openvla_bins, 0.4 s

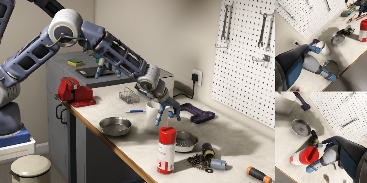R 114 110 1540, -4 94 34, 86 -14 50, 61, tips 13 -11 103, 13 89 104, 5 37 63, -8 34 56. L -125 -66 1756, 5 100 7, -90 7 -42, 81, tips 13 11 103, 20 -89 104, 5 -89 105, -8 -33 55. Camera 836, 4 -94 -34

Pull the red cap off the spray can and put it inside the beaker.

128 128 128 128 128 128 192 128 128 128 128 128 128 128 128 128 128 128 128 176 178 103 90 143 120 255 128 128 128 128 128 128 128 128 128 128 128 128
